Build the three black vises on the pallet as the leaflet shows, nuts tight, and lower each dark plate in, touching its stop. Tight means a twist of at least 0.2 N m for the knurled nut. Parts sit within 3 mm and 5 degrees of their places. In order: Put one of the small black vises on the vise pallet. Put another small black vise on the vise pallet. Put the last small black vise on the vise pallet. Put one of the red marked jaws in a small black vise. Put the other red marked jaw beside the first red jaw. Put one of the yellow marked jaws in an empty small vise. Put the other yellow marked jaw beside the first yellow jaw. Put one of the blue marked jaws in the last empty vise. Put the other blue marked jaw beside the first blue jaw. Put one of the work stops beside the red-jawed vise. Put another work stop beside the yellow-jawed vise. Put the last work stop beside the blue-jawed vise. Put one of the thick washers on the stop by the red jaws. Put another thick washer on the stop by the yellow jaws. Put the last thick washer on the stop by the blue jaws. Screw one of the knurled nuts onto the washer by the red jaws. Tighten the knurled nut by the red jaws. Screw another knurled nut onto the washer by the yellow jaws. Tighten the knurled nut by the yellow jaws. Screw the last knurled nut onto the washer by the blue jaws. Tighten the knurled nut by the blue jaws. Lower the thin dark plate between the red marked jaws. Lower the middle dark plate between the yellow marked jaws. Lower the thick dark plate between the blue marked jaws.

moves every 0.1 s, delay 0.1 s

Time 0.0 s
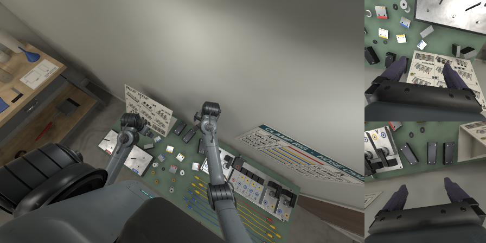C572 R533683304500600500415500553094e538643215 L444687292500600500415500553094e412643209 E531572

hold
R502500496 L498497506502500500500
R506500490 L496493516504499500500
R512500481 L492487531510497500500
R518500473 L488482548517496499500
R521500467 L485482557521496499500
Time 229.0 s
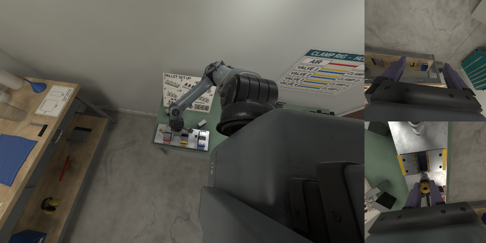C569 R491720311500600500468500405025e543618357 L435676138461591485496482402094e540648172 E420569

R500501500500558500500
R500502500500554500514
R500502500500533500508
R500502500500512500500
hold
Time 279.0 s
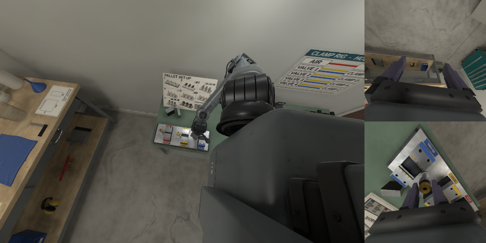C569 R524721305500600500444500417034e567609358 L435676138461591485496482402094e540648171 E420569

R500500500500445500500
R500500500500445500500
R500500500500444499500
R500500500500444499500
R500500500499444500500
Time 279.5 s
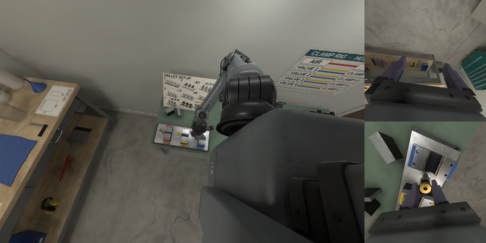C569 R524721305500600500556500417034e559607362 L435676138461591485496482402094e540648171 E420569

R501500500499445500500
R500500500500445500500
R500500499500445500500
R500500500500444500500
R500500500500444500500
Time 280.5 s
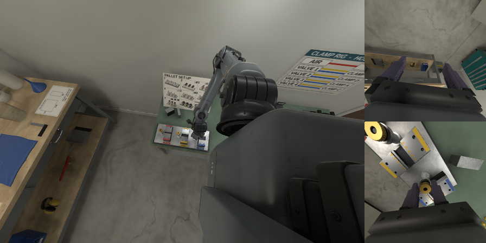C569 R524721305500600500540500592034e550604365 L435676138461591485496482402094e540648171 E420569

R500501500500448500466
R500500500500468500500
hold
R500500500500499500500
hold
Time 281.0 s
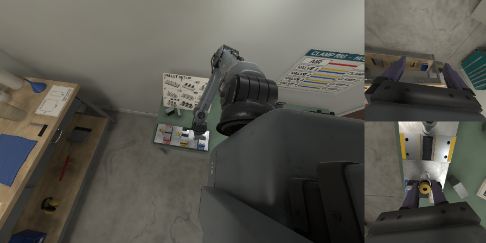C569 R524721305500600500491500600027e548604365 L435676138461591485496482402094e540648171 E420569

hold
R500500500500504500500
R500500500500524500500
R500500500500545500500
R500500500500553500500e504501499
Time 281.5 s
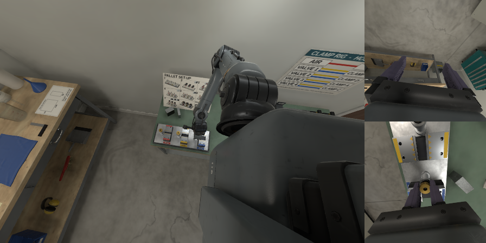C569 R524721305500600500527500596026e550604365 L435676138461591485496482402094e540648171 E420569

R500500500500555500500
R500500500500556500500
R500500500500556500500
R500500500500556500500
R499500499501556500500
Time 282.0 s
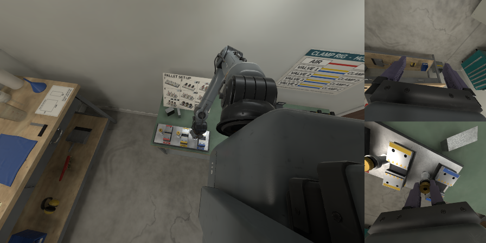C569 R524721305500600500594500533026e552605364 L435676138461591485496482402094e540648171 E420569

R499500499501556500500
R499500499500556500500
R499500499500555500500
R499500499500555500500
R499500499500556500500
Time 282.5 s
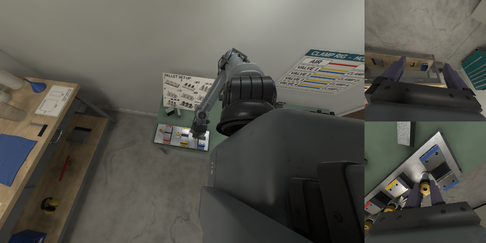C569 R524721305500600500567500426026e558606362 L435676138461591485496482402094e540648171 E420569

R499500500500556500500e508502497
R499500500500555500500
R499500500500555500500
R499500500500556501500
R499500500500556500500
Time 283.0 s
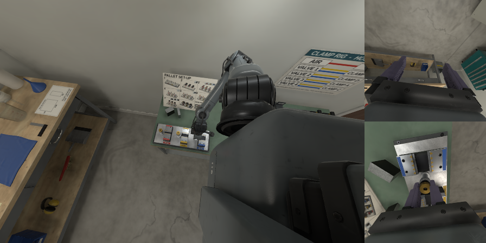C569 R525721305500600500466500406026e564608360 L435676138461591485496482402094e540648171 E420569

R499500500500556500500
R499500500501556500500
R499500500501556500500e516505489
R499500500501552500500
R499500501500532500500
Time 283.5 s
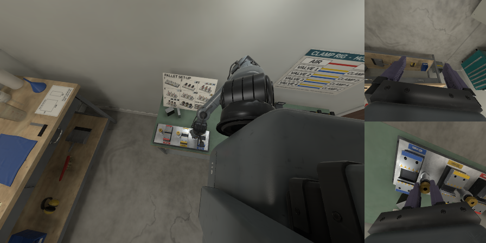C569 R524721305500600500401500483026e573610354 L435676138461591485496482402094e540648172 E420569

R499500501500510500500
hold
hold
R499500501500500500514
R499500501500500500508
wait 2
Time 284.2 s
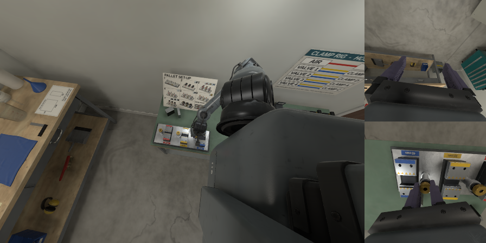C569 R524721305500600500400500492030e575611353 L435676138461591485496482402094e540648171 E420569

hold
hold
R501501499500487500500
R500500499500464500500
R500500500500449500500
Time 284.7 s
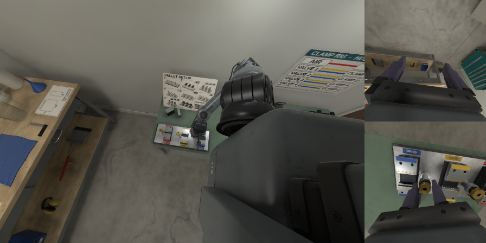C569 R524721305500600500406500467034e572610355 L435676138461591485496482402094e540648171 E420569

R500500500500445500500
R500500500500444500500
R500500500500444500500
R500500500500445500500
R500500500500445500500
